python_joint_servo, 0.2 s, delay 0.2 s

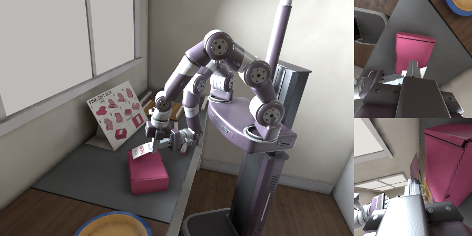R joints -32 43 67 88 17 -103 96, 438 -30 940, 96 26 -9, -10 0 -100, 0. L joints -16 28 19 101 4 23 101, 462 66 988, 13 -7 -99, 99 -2 13, 0. Torso joints 779. Base. Camera 618 856 1529, -27 -86 -44, -96 27 7
right.servo_j([-0.555, 0.754, 1.175, 1.538, 0.293, -1.790, 1.684])
right.gripper.move(0.000)
left.servo_j([-0.281, 0.496, 0.340, 1.760, 0.073, 0.402, 1.763])
left.gripper.move(0.000)
torso.move(0.779)
base.move(0.000, 0.000, 0.000)

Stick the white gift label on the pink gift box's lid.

right.servo_j([-0.576, 0.833, 1.169, 1.479, 0.295, -1.737, 1.709])
left.servo_j([-0.277, 0.701, 0.353, 1.503, 0.578, 0.489, 1.324])
